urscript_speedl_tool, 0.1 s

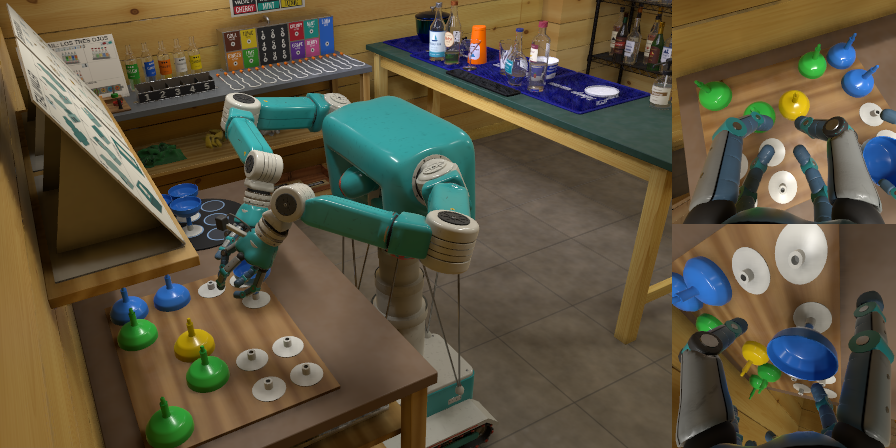R -244 753 1179, -26 88 -39, 83 0 -55, 100, tips 0 -58 123, 90 0 113, 0 56 123, -92 0 112. L -240 687 989, -64 77 -8, -63 -45 64, 36, tips 0 25 123, 25 0 123, 0 -25 123, -24 0 123. Base. Camera 871, -2 49 87, 100 5 0

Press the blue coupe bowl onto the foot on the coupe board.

speedl(in_tool([0.042, -0.107, 0.082, 0.00, 0.00, 0.00]), a=5) # right
rq_move(52) # right
set_thumb([0.000, 0.000, 0.000]) # right
set_index([0.009, 0.000, -0.005]) # right
set_middle([0.000, 0.000, 0.000]) # right
set_ring([-0.011, 0.000, -0.002]) # right
speedl(in_tool([0.000, 0.000, 0.000, 0.00, 0.00, 0.00]), a=5) # left
rq_move(182) # left
set_thumb([0.000, 0.000, 0.000]) # left
set_index([0.000, 0.000, 0.000]) # left
set_middle([0.000, 0.000, 0.000]) # left
set_ring([0.000, 0.000, 0.000]) # left
set_base([0.000, 0.000, 0.00])
